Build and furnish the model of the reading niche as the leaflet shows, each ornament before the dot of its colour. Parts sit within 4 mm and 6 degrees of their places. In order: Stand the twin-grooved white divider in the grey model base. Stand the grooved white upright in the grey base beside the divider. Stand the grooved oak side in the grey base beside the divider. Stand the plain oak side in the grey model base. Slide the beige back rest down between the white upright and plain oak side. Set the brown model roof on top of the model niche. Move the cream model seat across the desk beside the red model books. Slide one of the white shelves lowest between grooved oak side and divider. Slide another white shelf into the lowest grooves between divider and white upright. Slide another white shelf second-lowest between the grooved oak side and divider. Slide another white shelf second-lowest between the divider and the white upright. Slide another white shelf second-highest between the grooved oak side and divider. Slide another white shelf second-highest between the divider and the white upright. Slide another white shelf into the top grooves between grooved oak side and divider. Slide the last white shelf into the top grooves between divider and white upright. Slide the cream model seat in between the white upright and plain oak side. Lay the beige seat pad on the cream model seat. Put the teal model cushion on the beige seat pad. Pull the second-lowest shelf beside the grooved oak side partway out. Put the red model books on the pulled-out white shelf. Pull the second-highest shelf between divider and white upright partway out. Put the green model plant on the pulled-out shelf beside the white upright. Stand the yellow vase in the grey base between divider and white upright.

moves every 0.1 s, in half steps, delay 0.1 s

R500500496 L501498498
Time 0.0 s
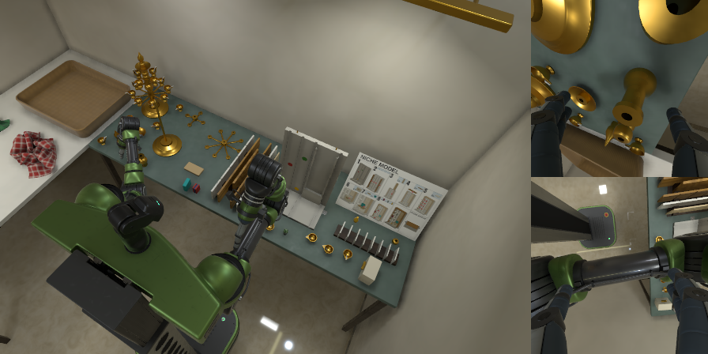C556 R497741363500600500551500586126t500425646i512574647m488574647e518766402 L339854530488588546447533422126t500575645i512426647m488426647e370826437

R500496496 L501492498
R500484496e500488500 L501482498e501484503
R502468497e500472500 L499466497e502468501
R502452497e500456500 L499450497e502452501
R500438496e500442500 L500436496e501444503
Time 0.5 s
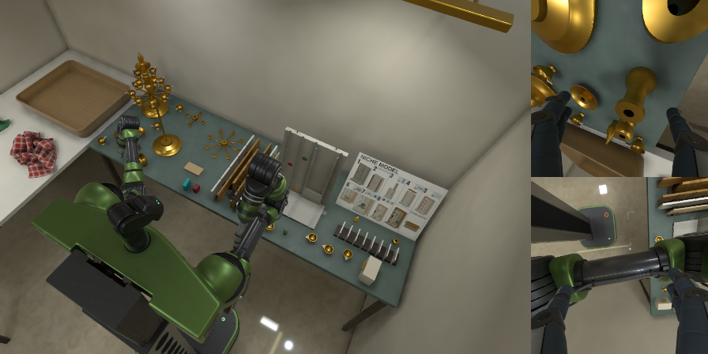C556 R497737363500600500551500586126t500425646i512574647m488574647e518761402 L339851531488588546447533422126t500575645i512426647m488426647e370822437

R500436496e500440500 L500432496e501442503
R500440496e500442500 L501436498e501442503
R502444497e500448500 L501442498e501444503
R501446498e500450500 L501446498e501446503
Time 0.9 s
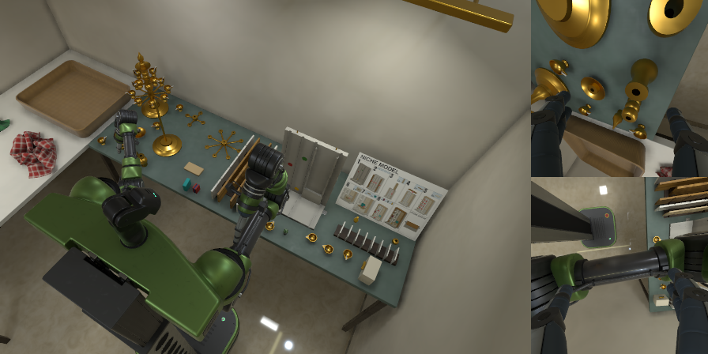C556 R496727363500600500551500586126t500425646i512574647m488574647e518751402 L339841530488588546447533422126t500575645i512426647m488426647e370813438

R501448498e500450500 L500446496e502448501
R500450496e500452500 L500446496e502448501
R500448496e500452500 L500446496e502446501
R500448496e500452500 L499446497e502444501
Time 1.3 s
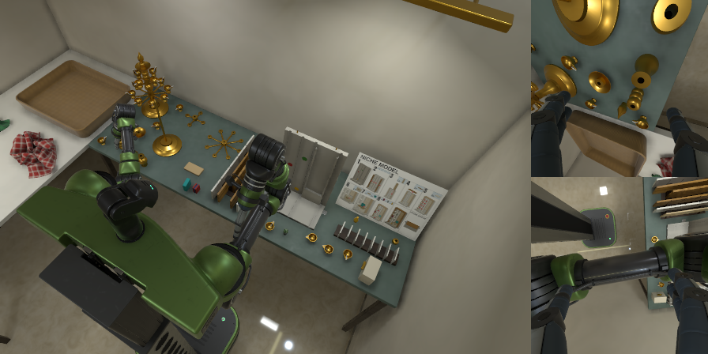C556 R497719363500600500551500586126t500425646i512574647m488574647e518743402 L339832530488588546447533422126t500575645i512426647m488426647e370804438

R500446496e500450500 L501446498e502444501
R500452496e500456500 L501450498e502446501
R500464496e499468497 L501462498e501454498
hold
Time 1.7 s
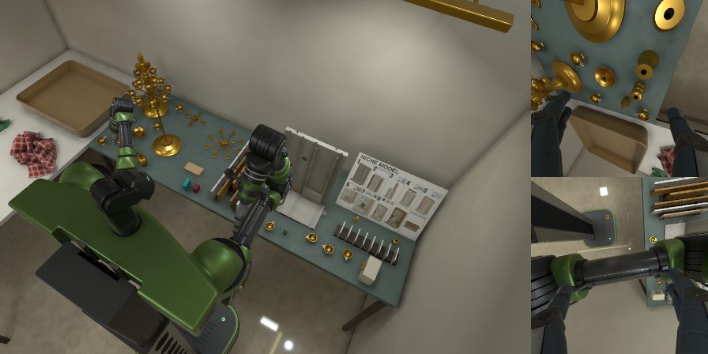C556 R496710363500600500551500586126t500425646i512574647m488574647e518735402 L339824531488588546447533422126t500575645i512426647m488426647e370796438

hold
hold
hold
R499500497487492499500t500506500i500494500m500494500 L507496500510500495500t500494500i500506500m500506500
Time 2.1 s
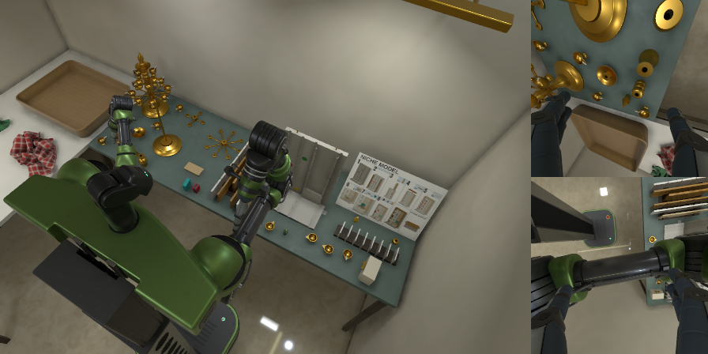C556 R496709363500600500551500586126t500425646i512574647m488574647e518734402 L339823530488588546447533422126t500575645i512426647m488426647e370794437

R498504499470484495500t500512500i500488500m500488500 L514496500524500489500t500488500i500512500m500512500
R500516512450470490500 L529500499539498479500t500488500i500512500m500512500
R500528526434458485500t500511499i500490499m500490499 L542504498550494470500t500489500i500511500m500511500
R501540543425448477500t500511500i500489500m500489500 L560506490553490460500t500489500i500511500m500511500
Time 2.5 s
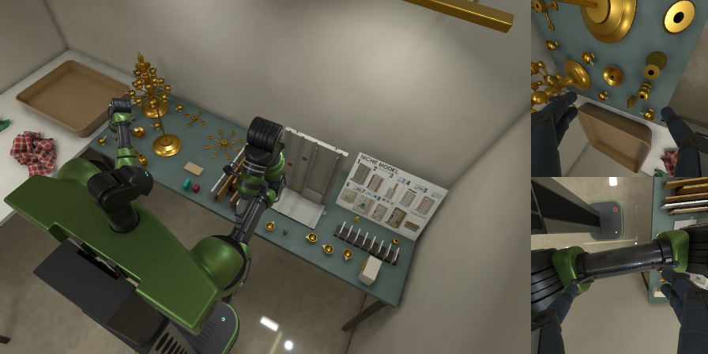C556 R497710363504598482542515589109t500436646i512562647m488562647e505744406 L342822531493581558450547428108t500564646i512438647m488438647e370800430

R500550552424442471500t500511500i500489500m500489500 L578506478550484451500t500489500i500511500m500511500
R500560561427438466500t500512500i500488500m500488500 L593506461541478443500t500489500i500511500m500511500
R498568563431434464500t500511500i500489500m500489500 L604506447529474435500t500489500i500511500m500511500
R494574567436432462500t500511500i500489500m500489500 L611506432516474432500t500489500i500511500m500511500
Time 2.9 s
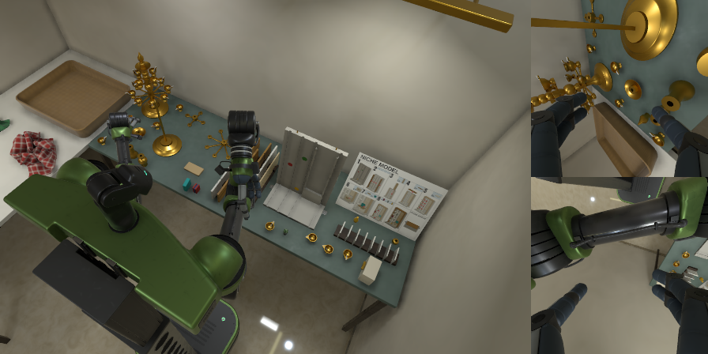C556 R497718372531580448518549585083t500449646i512549647m488549647e480770400 L355824529506563578474576440083t500551646i512450647m488450647e373810415

R490578569438430459500t500512500i500488500m500488500 L613508425506474430500t500489500i500511500m500511500
R486584571442428457500t500512500i500488500m500488500 L615512418497474430500t500489500i500512500m500512500
R483588572442426457500t500512500i500488500m500488500 L613516417489476427500t500489500i500512500m500512500
R483590569445426456500t500512500i500488500m500488500 L610520415484478428500t500488500i500512500m500512500
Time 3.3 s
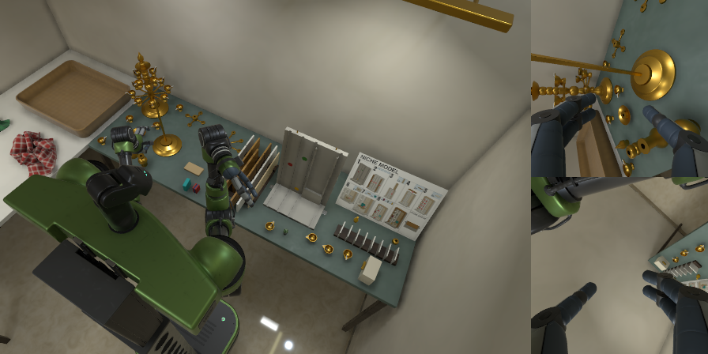C556 R496730383568547444503575567056t500463646i512536647m488536647e464795381 L373825517516555582515581443058t500538646i512463647m488463647e376815402

R482592567446426454500t500512500i500488500m500488500 L604520414479480428500t500488500i500512500m500512500
R483590565447426453500t500513500i500488500m500488500 L596518414474484429500t500487500i500513500m500513500
R484590563447428453500t500513500i500487500m500487500 L590512417470486432500t500487500i500513500m500513500
R487588563447428453500t500504499i500497499m500497499 L585504421467488432500t500496499i500503499m500503499
